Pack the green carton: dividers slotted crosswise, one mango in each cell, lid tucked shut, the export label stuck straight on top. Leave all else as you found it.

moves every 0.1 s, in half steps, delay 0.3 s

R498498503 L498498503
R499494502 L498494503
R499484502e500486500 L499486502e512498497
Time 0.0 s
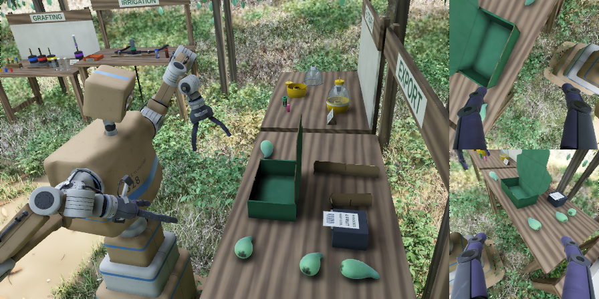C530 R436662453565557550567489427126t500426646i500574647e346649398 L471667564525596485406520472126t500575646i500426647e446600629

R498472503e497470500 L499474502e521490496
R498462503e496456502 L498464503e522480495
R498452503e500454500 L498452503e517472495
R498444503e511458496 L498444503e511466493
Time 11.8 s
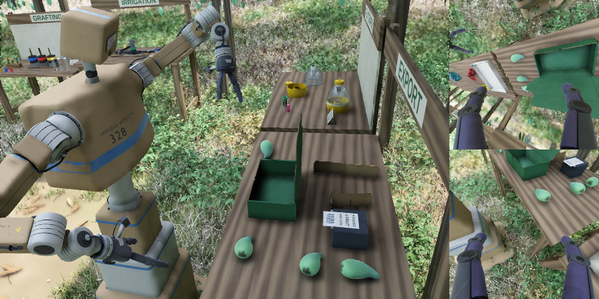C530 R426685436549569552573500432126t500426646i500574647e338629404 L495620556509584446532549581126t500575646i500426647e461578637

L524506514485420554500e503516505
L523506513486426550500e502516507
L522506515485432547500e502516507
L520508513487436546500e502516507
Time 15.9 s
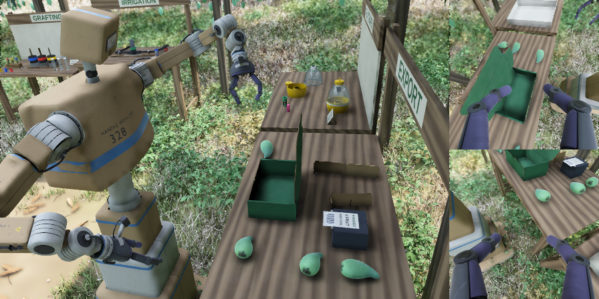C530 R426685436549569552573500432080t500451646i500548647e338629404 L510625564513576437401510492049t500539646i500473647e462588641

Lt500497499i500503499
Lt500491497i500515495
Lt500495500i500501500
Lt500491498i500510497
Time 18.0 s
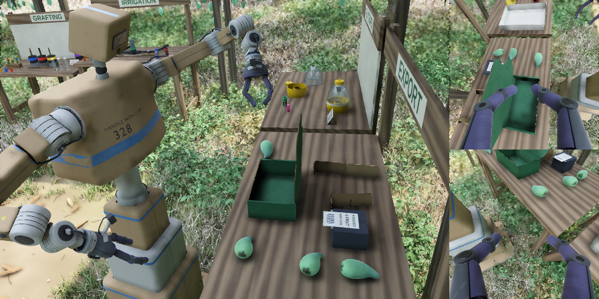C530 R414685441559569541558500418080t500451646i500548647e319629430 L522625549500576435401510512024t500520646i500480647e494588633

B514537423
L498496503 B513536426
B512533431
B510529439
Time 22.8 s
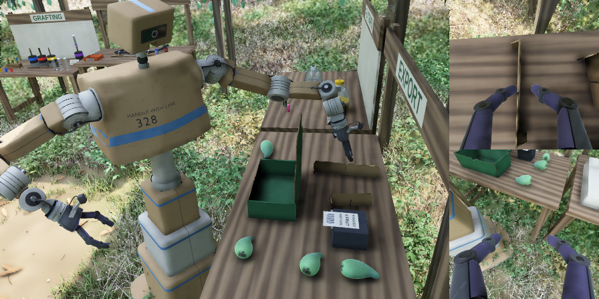C530 R390685459571570509513500401080t500451646i500548647e301629490 L613704575532594491474500403024t500520646i500480647e544636610

hold
L500496500
hold
L498496499
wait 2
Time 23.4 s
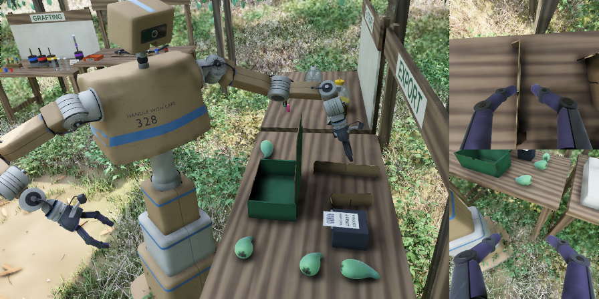C530 R390685459571570509513500401080t500451646i500548647e301629490 L613704574533594491474500403024t500520646i500480647e544636609

hold
L495488496498500493500e487524510
L497480500497498485500e474548523
L497476510495496478500e463560537
L498474519493494474500e458558546
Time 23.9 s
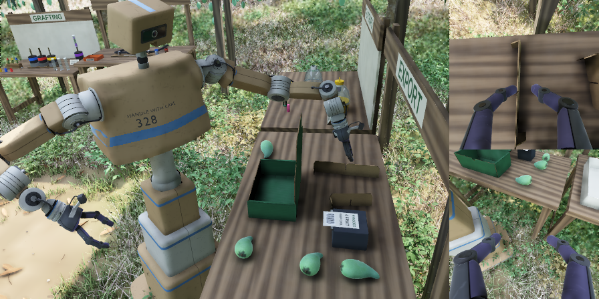C530 R390685459571570509513500401080t500451646i500548647e301629490 L613703574534594491474500403024t500520646i500480647e543637610

L501470531492492471500e456548552
L504470539494490472500e460534553
L505472542495490478500e465526544
L501478537497492485500e471522530
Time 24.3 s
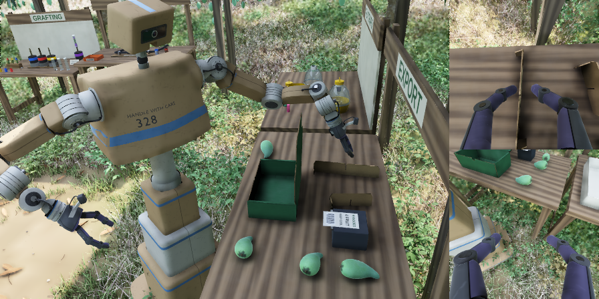C530 R390685459571570509513500401080t500451646i500548647e301629490 L614698577550586488478500403024t500520646i500480647e535648619

L501486524499496492500e482514516
L500494510
hold
hold
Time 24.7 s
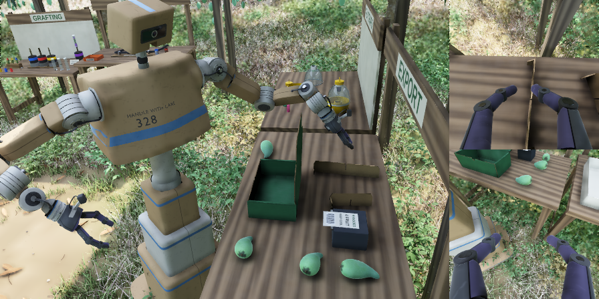C530 R390685459571570509513500401080t500451646i500548647e301629490 L615694584560579489483500401024t500520646i500480647e529653626

hold
hold
hold
L499498502
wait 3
B497503496
B489510485
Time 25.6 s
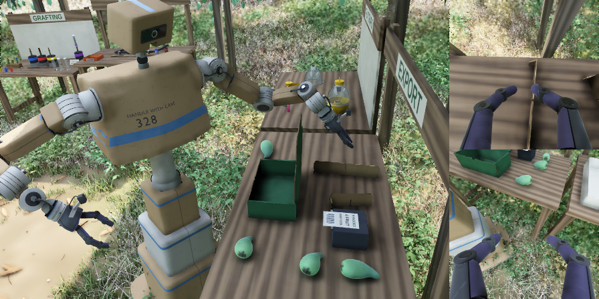C530 R390685459571570509513500401080t500451646i500548647e301629490 L615694584560579490483500401024t500520646i500480647e529653626

B479520471
L498500509 B470528460
B466532454
B467530457
B473524465
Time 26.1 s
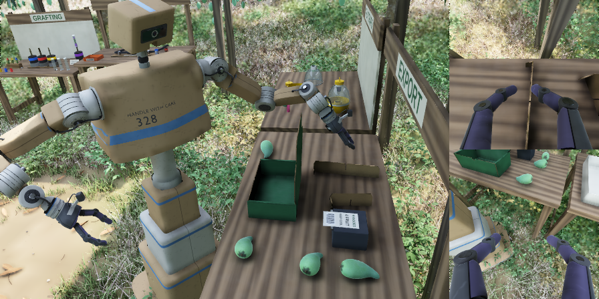C530 R385685468572569506508500400080t500451646i500548647e297630510 L616694580560579486478500403024t500520646i500480647e534653629

B483515478
hold
hold
hold
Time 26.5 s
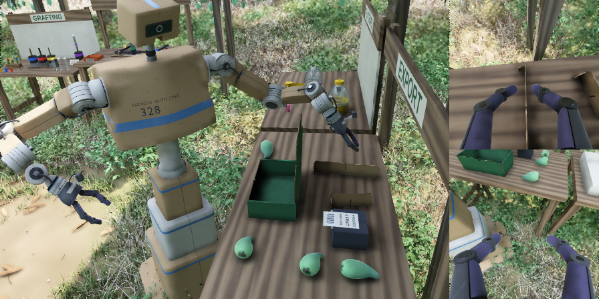C530 R377684490572570497496499400080t500451646i500548647e294629536 L620694576558579479467500406024t500520646i500480647e542653631

hold
hold
hold
hold
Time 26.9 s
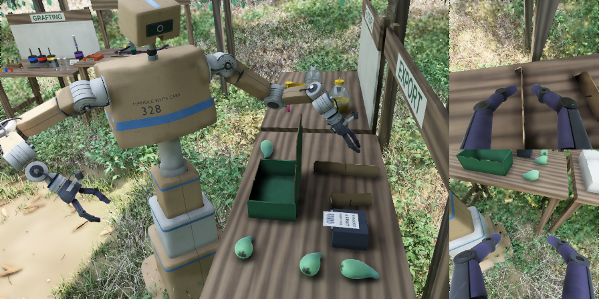C530 R377685490572570497496500400080t500451646i500548647e294629537 L619694574558579479466500406024t500520646i500480647e542653631

hold
L500484503502506504500
L502476504504512508500e514490476
L506484512506518512500e515488471
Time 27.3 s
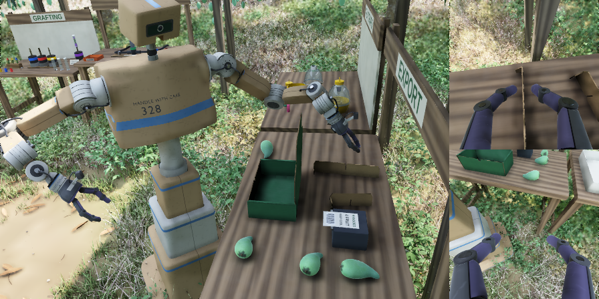C530 R377685491572570497496500400080t500451646i500548647e294629537 L620694575558579479466500406024t500520646i500480647e542653631

L509506517506520515500e514486476
L511518522506518512500e512486484
L508522522505512509500
L503514515503506505500
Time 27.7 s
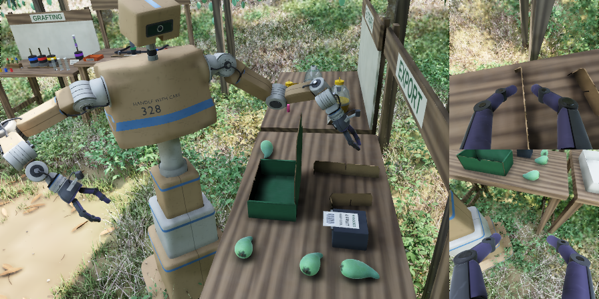C530 R377685491572570497496500400080t500451646i500548647e294629537 L620692576551583476457500409024t500520646i500480647e545650626

hold
hold
hold
hold
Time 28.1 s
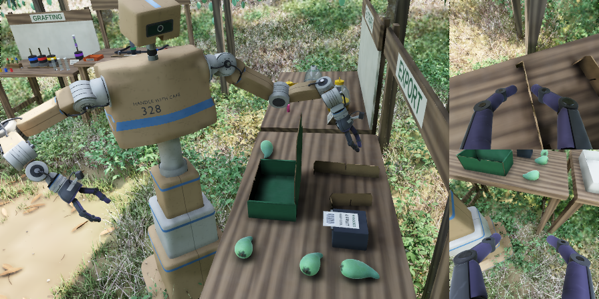C530 R377685491572570497496500400080t500451646i500548647e294629537 L622696579544587475451500413024t500520646i500480647e546649626

B501499501
B506495506
B516486515
B528476525
B538468533
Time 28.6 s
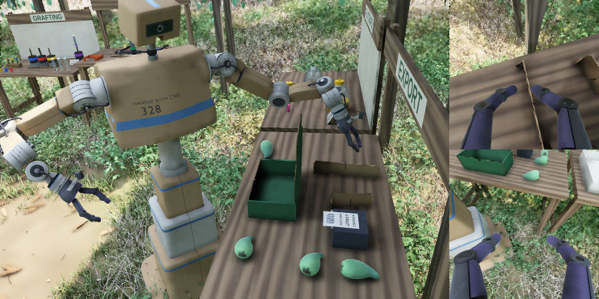C530 R377685490572570497496500400080t500451646i500548647e294629535 L622696580544586475451500413024t500520646i500480647e546649626

B542465538
B543464539
B540466536
B533472529
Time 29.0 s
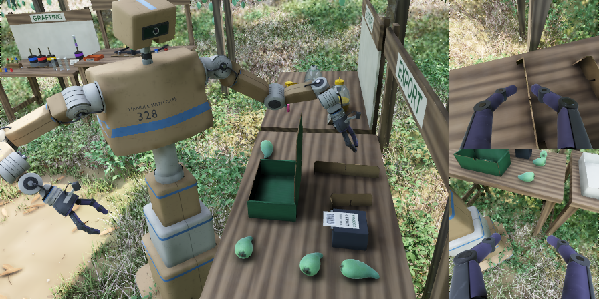C530 R381685468572569503505500400080t500451646i500548647e295629506 L617696579546586480459500409024t500520646i500480647e538649618

B523481520
hold
hold
L501500508
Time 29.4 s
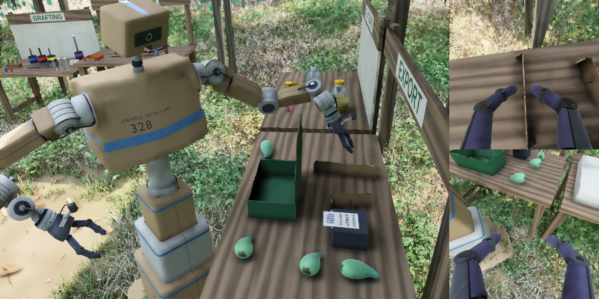C530 R388685447571569510513500401080t500451646i500548647e299629479 L613696577548586484467501406024t500520646i500480647e531649611

hold
hold
hold
hold
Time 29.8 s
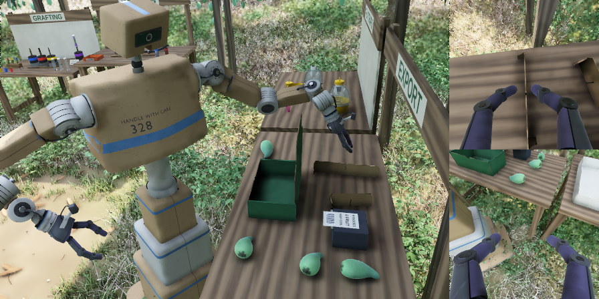C530 R388685448571570510514499401080t500451646i500548647e299629478 L614696579547586483467500406024t500520646i500480647e531649611

hold
hold
hold
hold
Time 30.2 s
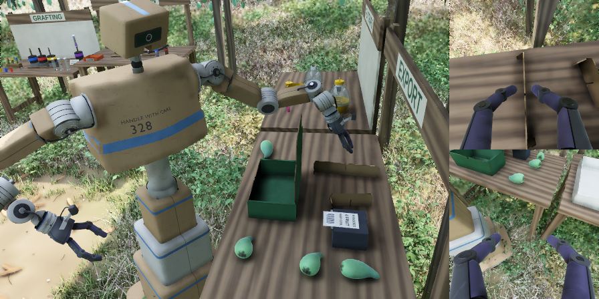C530 R388685447571570510514500401080t500451646i500548647e299629478 L614696578547587484467500406024t500520646i500480647e531649611

Le503494505
Le508482516
Le510470526
Le512466527
Le511468524
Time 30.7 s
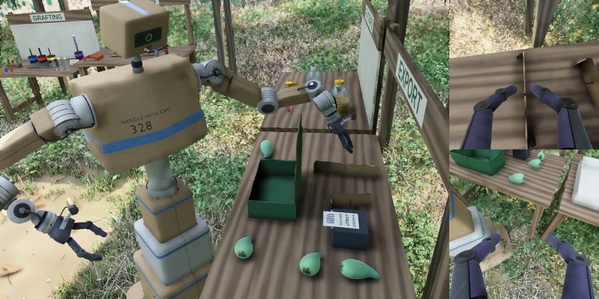C530 R388685447571570510514500401080t500451646i500548647e299629478 L614696578547587484467500406024t500520646i500480647e532647612

hold
hold
hold
L502518501
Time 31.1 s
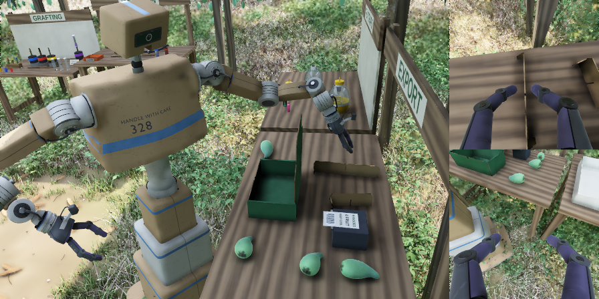C530 R388685447571570510514500401080t500451646i500548647e299629478 L614696579548586484467500406024t500520646i500480647e534642617

L506540499e491524483
L507558498e486536473
L508566496e488532473
L510564497e494522475
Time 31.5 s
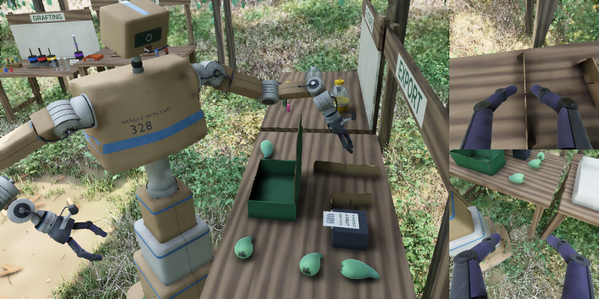C530 R388685447571570510514500401080t500451646i500548647e299629478 L614699579547587484467500406024t500520646i500480647e533644616

L510554497
L510542497
L508534499
L506518499
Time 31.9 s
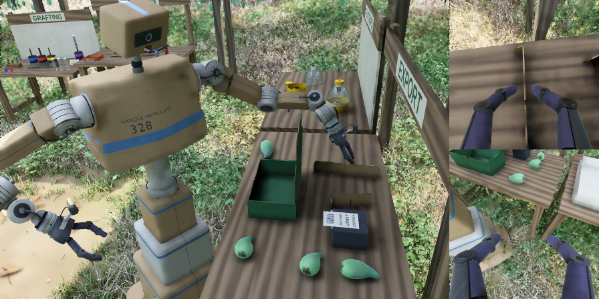C530 R388685447571570510514500401080t500451646i500548647e299629478 L617712578547587484467500406024t500520646i500480647e532648610

hold
L497498500
hold
Lt500495500i500506500
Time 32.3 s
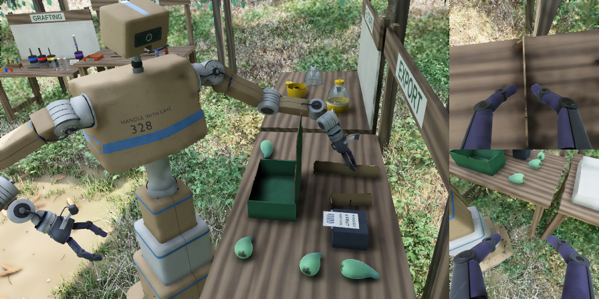C530 R388685447571570510514500401080t500451646i500548647e299629478 L618719577547587484467500406024t500520646i500480647e532649607

hold
Lt500495500i500506500
Lt500495500i500506500
Lt500495500i500506500
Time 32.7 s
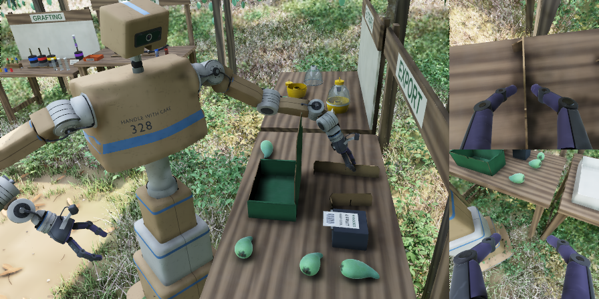C530 R388685447571570510514500401080t500451646i500548647e299629478 L618719577547587484467500406019t500518646i500482647e532649607

Lt500495500i500506500
Lt500495500i500506500
Lt500495500i500506500
Lt500499500i500502499
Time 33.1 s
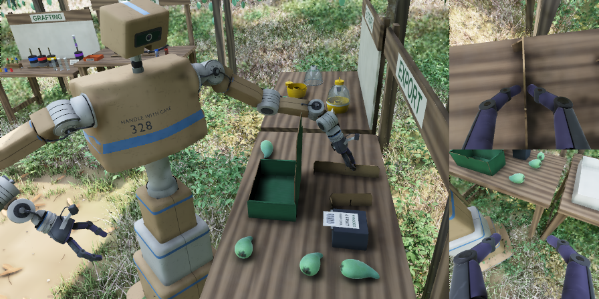C530 R388685447571570510514500401080t500451646i500548647e299629478 L618719577547587484467500406006t500512646i500489647e532649607

Lt500497498i500506497
Lt500494496i500511494
Lt500491495i500514493
Li500513494
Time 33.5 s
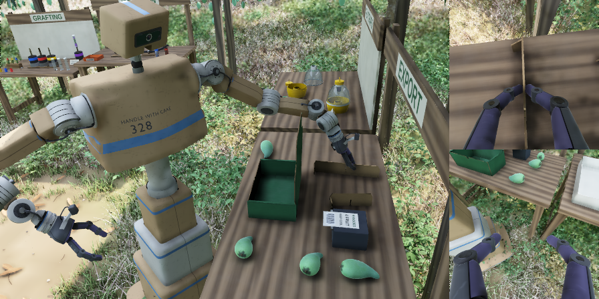C530 R388685447571570510514500401080t500451646i500548647e299629478 L618719577547587484467500406000t500509647i500492648e532649607

L499492502t500492497
L499474502
L498450499500502497500
L500422497498506493500
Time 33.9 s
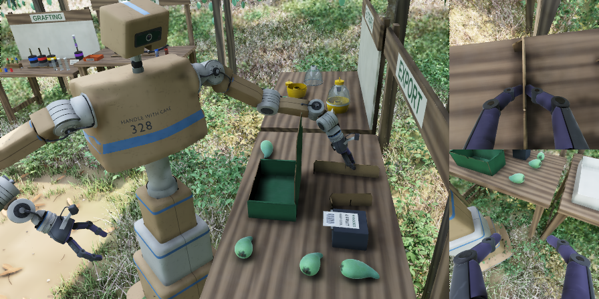C530 R388685447571570510514500401080t500451646i500548647e299629478 L618719577547587484467500406000t500508645i500493646e532649607

L502404491494510488500
L506408479492518484500
L511422467489526481500
L512444456488532480500
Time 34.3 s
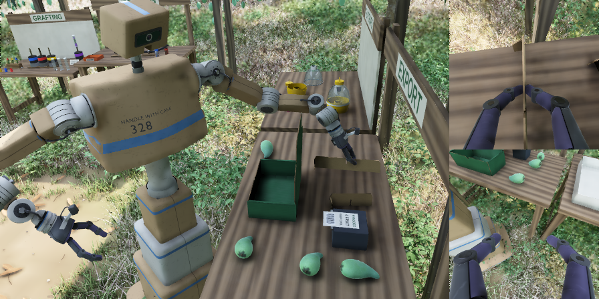C530 R388685447571570510514500401080t500451646i500548647e299629478 L619707576550585482465500406000t500508646i500493646e532647612

L509470451488534483500
L508486445490536484500
L505494440488536486500
L495494429489538488500
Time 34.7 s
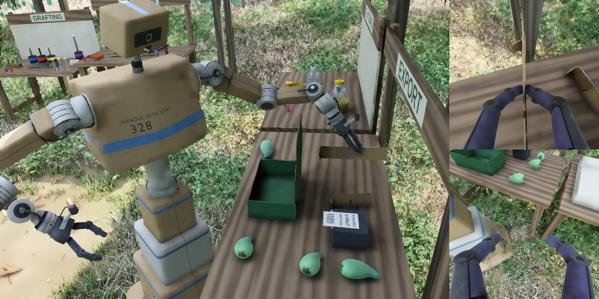C530 R388685447571570510514500401080t500451646i500548647e299629478 L621693569556576466448500415000t500508646i500493646e532646614

L484488421490538490500
L469472417492534494500
L456456414495528496500
L447440419498524499500e508492483
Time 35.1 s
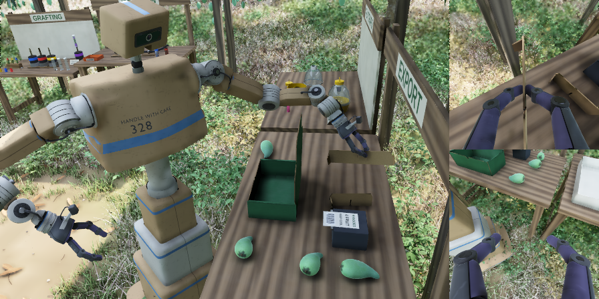C530 R389685447571570510514500401080t500451646i500548647e299629478 L621692554551568447427500431000t500508646i500493646e535644609

L440432421500520500500e510490485
L440430431502518501500e511490480
L440428431500518503500
L440424431497518500500
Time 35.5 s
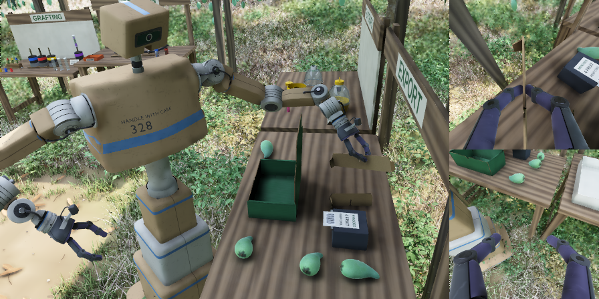C530 R388685447571570510514500401080t500451646i500548647e299629478 L612683537541565436416501447000t500508646i500493646e536643605

L441424430496522499500e516476470
L447430432491528498500e522462479
L454434433487532497500e521460481
L458446434482536496500e518464481
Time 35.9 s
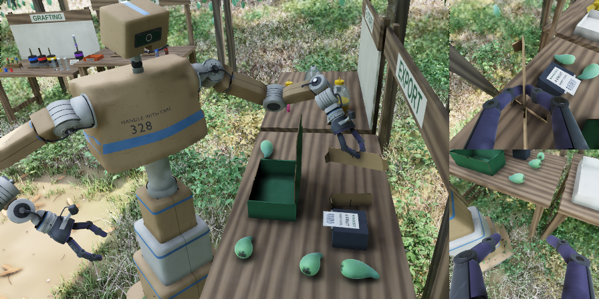C530 R388685447571570510514500401080t500451646i500548647e299629478 L600669522533565432410501457000t500508646i500493646e539641599

L463454437481536498500e514470473
L465462439481536498500
L460464435480536499500
L449466429480536499500e509472451
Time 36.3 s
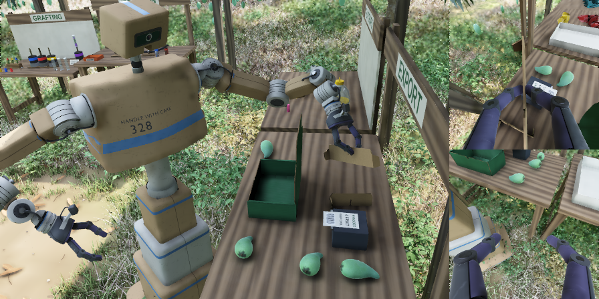C530 R388685447571570510514500401080t500451646i500548647e299629478 L590657507518558421402500479000t500508646i500493646e542634595

L437466425483536499500e509464453
L429466426487530500500e506468457
L420468426492524501500e502482453
L414470429496522502500
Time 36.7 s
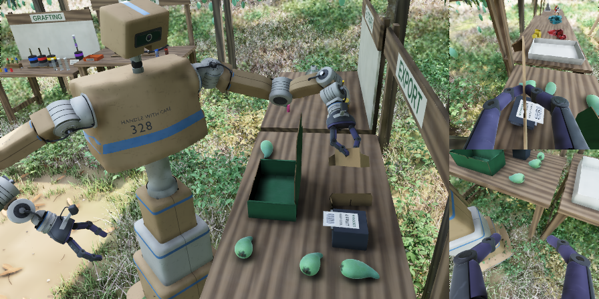C530 R388685447571570510514500401080t500451646i500548647e299629478 L581650492496547412400500504000t500508646i500493646e544628586

L410472431497520500500
L409472435500516500500
L406476441501514498500
L401480447501512498500
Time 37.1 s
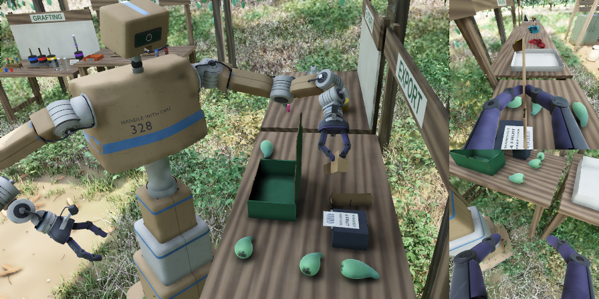C530 R388685447571570510514500401080t500451646i500548647e299629478 L564643476480543412402500522000t500508646i500493646e543626576

L396486451503512500500
L391494464502510501500
L390504481500510500500
L401526516499508502500
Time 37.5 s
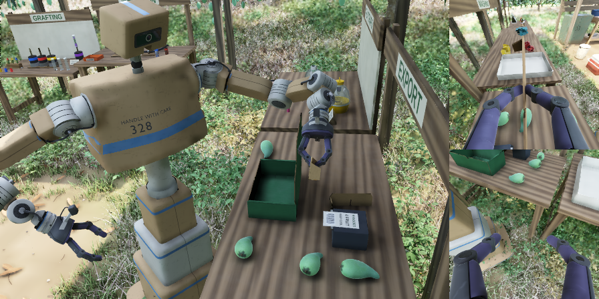C530 R388685447571570510514500401080t500451646i500548647e299629478 L545640464472544414405501531000t500508646i500493646e540628566

L415542545499508502500
L440556572497506500500
L461560587
L477562597500504500500
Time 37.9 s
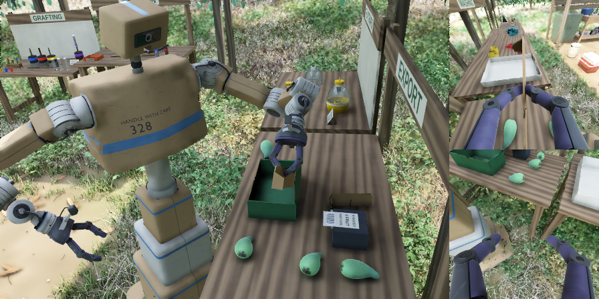C530 R388685447571569510514500401080t500451646i500548647e299629478 L523643462467544417407500537000t500508646i500493646e536638568

L487564600503504500500
L497562600507502498500e496514604
L504558601510502497500e496500602
L512558604514502496500
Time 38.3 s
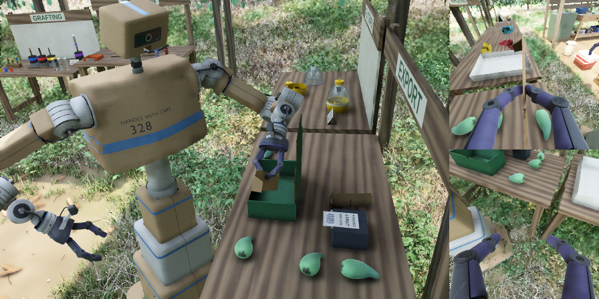C530 R388685447571569510514500401080t500451646i500548647e299629478 L515655479465544417408501539000t500508646i500493646e534649587

L517554601515502494500
L521552599520502491500
L524548598523502490500
L530548601527502488500
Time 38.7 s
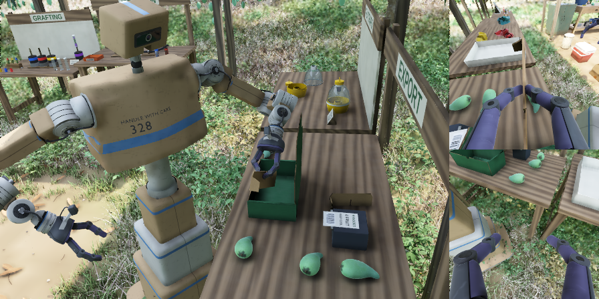C530 R388685447571569510514500401080t500451646i500548647e299629478 L516668500466551421408500540000t500508646i500493646e532648608

L532548597530500488500
L535546597534498486500
L535546594535494485500
L536546590534488486500
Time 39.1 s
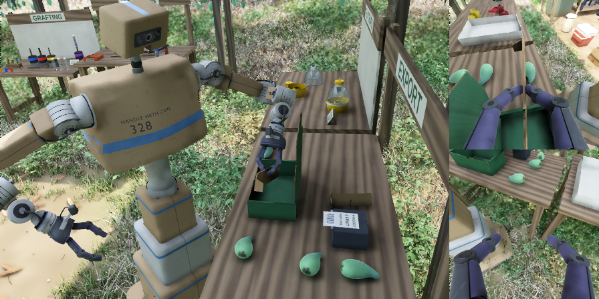C530 R388685447571569510514500401080t500451646i500548647e299629478 L522679520470566431409500541000t500508646i500493646e533638622

L531542576530482488500
L522530553521480493500
L509518527511480496500
L503508510
